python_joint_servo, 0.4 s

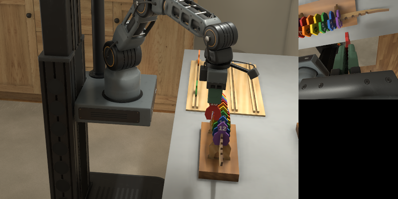R joints 52 31 67 0 82 -50, 386 -420 256, 0 0 -100, -4 -100 0, 6. Torso joints 397. Base. Camera 299 -1675 888, -7 89 -46, 100 9 2
arm.servo_j([0.909, 0.545, 1.165, -0.002, 1.432, -0.871])
arm.gripper.move(0.006)
torso.move(0.397)
base.move(0.000, 0.000, 0.000)

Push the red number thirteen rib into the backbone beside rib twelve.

arm.servo_j([0.867, 0.638, 1.146, -0.004, 1.363, -0.828])
arm.gripper.move(0.000)
